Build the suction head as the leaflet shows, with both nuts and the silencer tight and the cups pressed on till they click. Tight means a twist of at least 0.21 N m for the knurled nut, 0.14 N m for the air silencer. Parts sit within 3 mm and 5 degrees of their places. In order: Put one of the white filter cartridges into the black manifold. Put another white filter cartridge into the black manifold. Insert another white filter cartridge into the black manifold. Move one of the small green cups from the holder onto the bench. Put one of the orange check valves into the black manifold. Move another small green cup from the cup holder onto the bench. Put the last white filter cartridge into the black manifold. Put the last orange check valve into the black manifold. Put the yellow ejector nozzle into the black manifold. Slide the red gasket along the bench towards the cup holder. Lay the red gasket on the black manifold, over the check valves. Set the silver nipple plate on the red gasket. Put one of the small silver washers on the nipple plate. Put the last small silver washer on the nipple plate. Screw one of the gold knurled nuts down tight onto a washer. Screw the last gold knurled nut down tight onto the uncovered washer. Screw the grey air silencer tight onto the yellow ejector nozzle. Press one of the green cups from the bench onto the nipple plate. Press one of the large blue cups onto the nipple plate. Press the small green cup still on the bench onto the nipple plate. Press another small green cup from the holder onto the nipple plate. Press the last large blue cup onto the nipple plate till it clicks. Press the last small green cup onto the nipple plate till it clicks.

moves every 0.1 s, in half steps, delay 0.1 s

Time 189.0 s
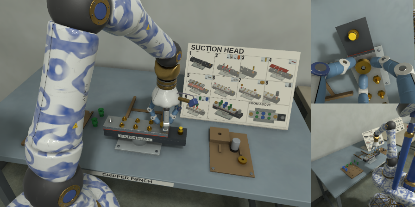C536 R507632410499600501416500446030t500477646i519511647m480512646e468525354

Rt500504500i498499500m504498500
Rt500504500i500500499m504497500
Rt500502499i495497498m503498499
R500500500500508500500t500507497i488493494m509494495
R500500500500546500500t500510495i483490492m513492492
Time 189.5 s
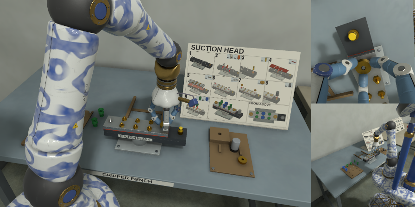C536 R507632410500600501416500446025t500480647i519511647m483510647e468525354

R500500500498586499500i485492493
R500500500498606499500t500510495i484492492m513492493
R500500500500610500500t500511495i483492491m515491492
R500500500500612500500t500513494i481491490m517490491
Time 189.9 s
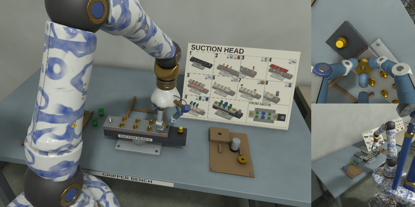C536 R506632410500600500400500496022t500481646i517509646m484510646e467525355

R500500500500612500500i480490489m517489490
R500500500500610500500
R500500500500610500500i480491489
R502500501500612500500
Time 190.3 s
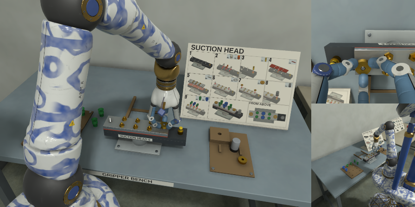C536 R506632410500600501429499570022t500481646i517509646m484510646e465525356

R502500501500612500500
R502500501500612500500
R500500500500612500500
R500500500500612500500
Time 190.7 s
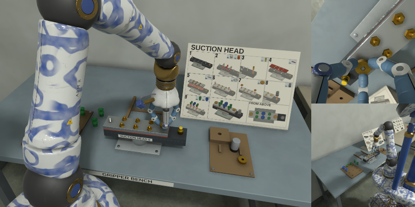C536 R506633410500600501504499600022t500481646i517509646m484510646e463525358

R500500500500610500500
R500500500500610500500
R501500498500612500500
R501500498500610500500i480492490
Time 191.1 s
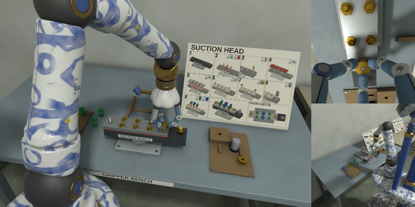C536 R506633410500600501576499565022t500481646i517509646m484510646e460525359

R501500498500610500500
R501500498500612500500
R500500500500612500500
R500500500500610500500e481504516
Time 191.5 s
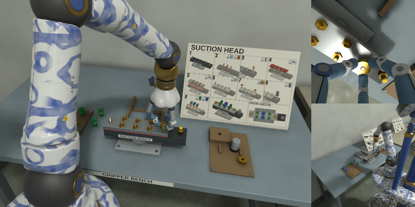C536 R506633410500600501599500488022t500481646i517509646m484510646e458526362

R498500499500610500500
R498500499500610500500
R498500499500610500500
R498500499500612500500
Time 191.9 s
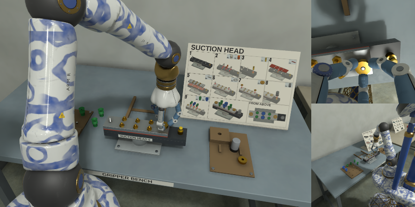C536 R506633410500600501558501419022t500481646i516509646m484510646e454527365

R498500499500612500500
R498500499500610500500
R498500499500610500500
R499500502500610500500i480493490
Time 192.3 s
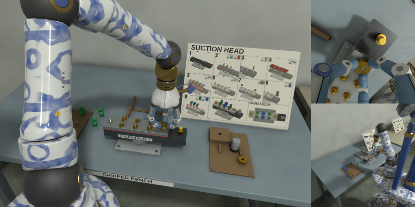C536 R506633410500600501480501402022t500481646i516509646m483510646e450528368

R499500502500604500500e459526539
R499500502500566500500
R499500502
hold
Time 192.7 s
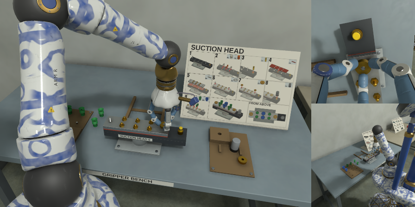C536 R506633410500600501422501437022t500481646i516510647m484510646e443532375

hold
R499500502500500500500t500507497i489496495m509494495e493506510
Rt500501500i499500500m500500501e488508513
Rt500499500i501500500m499500500
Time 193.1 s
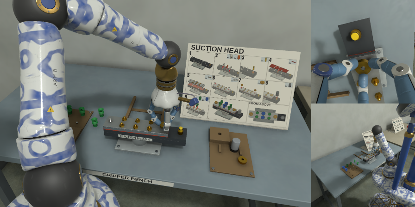C536 R506633410500600501421501439022t500481646i516510647m483510646e443533375

R500500500500492500500t500498500i501501500m499501500e495506506
R500500500500454500500t500498499i501501499m498501499
R500500500498412499500t500497500i502501500m498501500
R500500497500392500500t500495500i505503499m496502500
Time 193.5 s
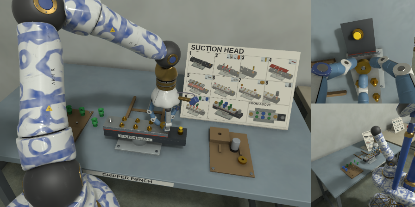C536 R506633410500600501430501429027t500479646i519511647m482511646e442533376

R500500500500388500500i504502500e538478465
R500500500500388500500
R500498500500388500500
R500498500500390500500
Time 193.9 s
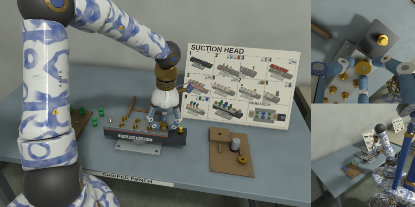C536 R506633410500600501505501400036t500474646i523513646m478513646e449529369

R500498500500390500500
R500500500500390500500
R500500500500390500500
R500500500500390500500
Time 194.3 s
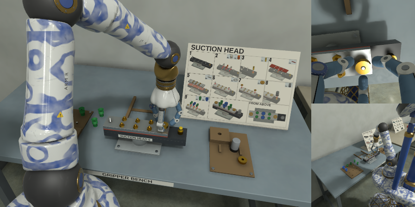C536 R506633410500600500577500436036t500474646i523513647m478513646e454527365

R500500500500390500500
R500500500499390502500
R500500500499390502500
R500498500500388500500
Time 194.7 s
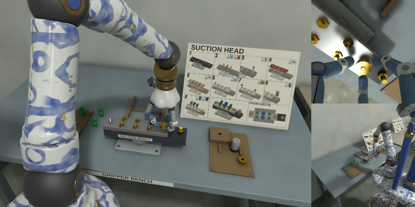C536 R506633410500600500599500512036t500474646i523513647m478513646e457526362

R500498500502388501500
R500500500500390500500
R501500498500390500500
R500500500500390500500
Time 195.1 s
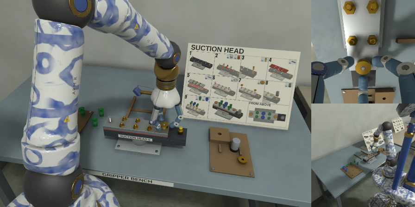C536 R506633410500600501558499581036t500474646i523513647m478513646e460525360

R500500500500388500500
R500500500500388500500
R500498500500390500500
R500498500500390500500
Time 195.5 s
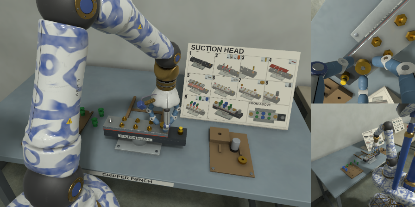C536 R506633410500600501479499598036t500474646i523513647m478513646e463525358

R500500500500390500500
R500500500500388500500
R500500500500388500500
R500500500500390500500
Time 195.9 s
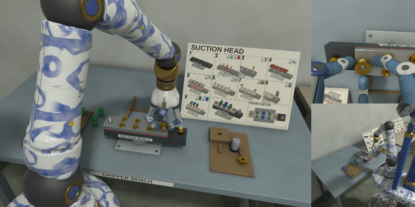C536 R506633410500600501414500551036t500474646i523513647m478513646e465525356

R500498500500390500500
R500498500500390500500
R500500500500396500500
R500500500500434500500
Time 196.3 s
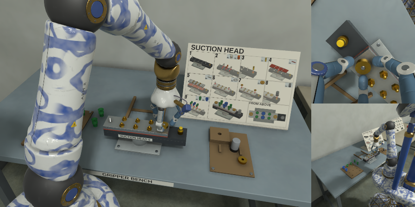C536 R506632410500600500404500472036t500474646i523513647m478513646e467525355

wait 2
R500500500500500500500
hold
Rt500501500i498499500m502499500
Rt500504500i496497500m503498500
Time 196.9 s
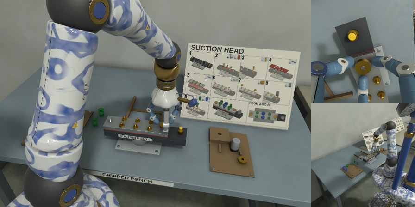C536 R506633410500600500416500445036t500474646i523513647m478513646e468525354

Rm503498500
Rt500504500i496497500m503498500
Rt500504501i496498500m504498501
Ri495498500
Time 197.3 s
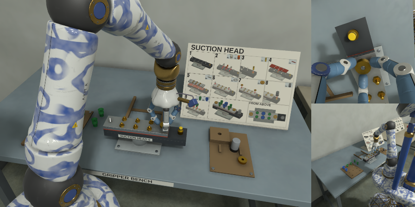C536 R506633410500600500416500445027t500478646i519510647m481511646e468525354

Ri500500499m504498500
Rt500503498i495497497m505497497
R500502500500508500500t500509495i487493493m512493493
R500502500500546500500t500511494i485491492m513492492
R500500500500586500500i486492493
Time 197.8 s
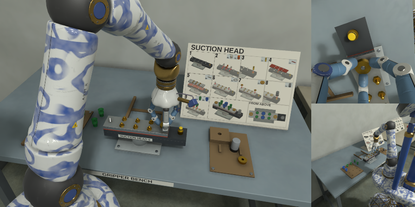C536 R506633410500600500415500447023t500480646i518510646m484510646e468525354

R500500500500606500500i485492493m513491493
R500500500500610500500t500512495i483491492m514490492
R500500500500612500500t500513494i481490490m516489490
R502500501500612500500t500514494m517488490
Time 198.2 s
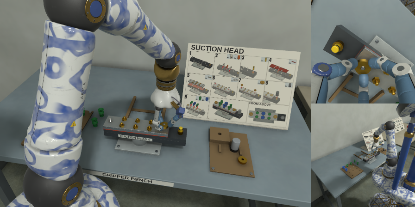C536 R506633410500600500401500516022t500481646i517509646m484510646e466525356

R502500501500612500500
R500500500500610500500
R500500500500610500500
R500500500500610500500
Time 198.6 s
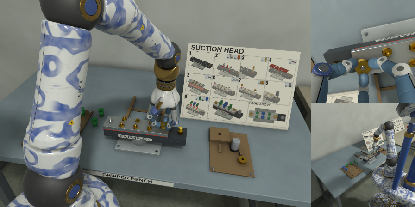C536 R506633410500600501445499584022t500481646i517509646m485510646e464525357

R500500500500612500500e483502513
R500500500500610500500
R500500500500610500500
R501500498500610500500
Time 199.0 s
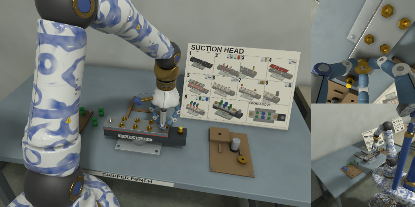C536 R506633410500600501524499597022t500481646i516509646m484510646e461525359

R500500500500612500500
R500500500500612500500i482489490m516487490
R498500499500612500500
R498500499500610500500
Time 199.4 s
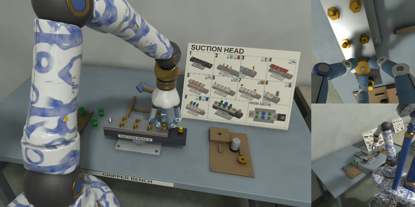C536 R506633410500600501588500547022t500481646i516509646m484510646e459526361

R498500499500610500500
R498500499500612500500
R500500500500610500500
R499500502500610500500
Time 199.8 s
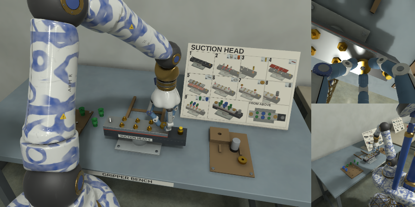C536 R506633410500600501595500467022t500481646i517509646m484510646e456526364

R499500502500612500500
R499500502500610500500
R499500502500610500500
R499500502500612500500
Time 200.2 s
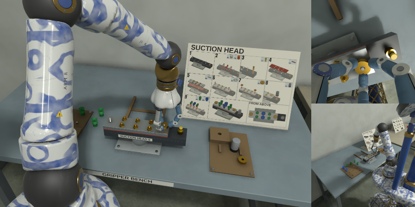C536 R506633410500600501541501409022t500481646i516509646m484510646e452528367

R499500502500612500500
R499500502498612499500e466518532
R500500500500610500500
R502500501500604500500e464526536
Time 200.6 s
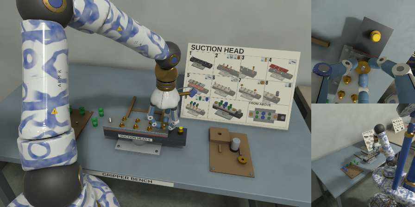C536 R506633410500600501460501408022t500481646i516509646m484510646e446530372

R502500501500564500500
R500500503500524500500
R502500501500504500500t500515493m515486490
hold
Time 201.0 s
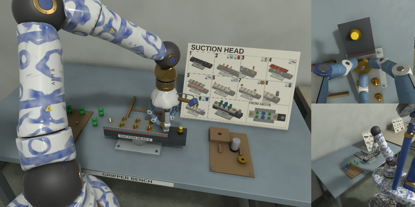C536 R506633410500600501421500439022t500481646i517509646m484510646e441534377

Rt500511495i486491493m512490493
Rt500504498i495497498m504497498
Rt500499500i501500500m500501500
Rt500499500i501500500m499500500
R500500500500492500500t500498500i501501500m499500500
R500500500500456500500t500497500i501501500m498500500
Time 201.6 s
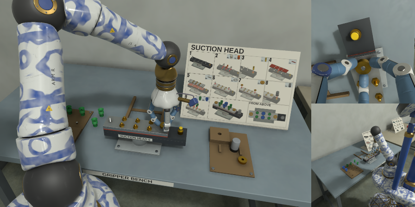C536 R506633410500600501421500439025t500480646i518510647m483511646e441534377

R500500500500418500500t500495500i504502500m495502500
R500500500500400500500i504502499
R500500500500398500500i503502500
R500500500500396500500
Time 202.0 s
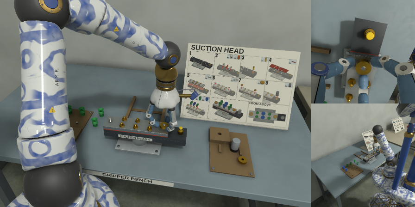C536 R506633410500600501460501408034t500475646i521512647m479513646e445531373

R500498500500398500500m499500500
R500498500500398500500
R500500500500398500500t500499500
R500500500500398500500
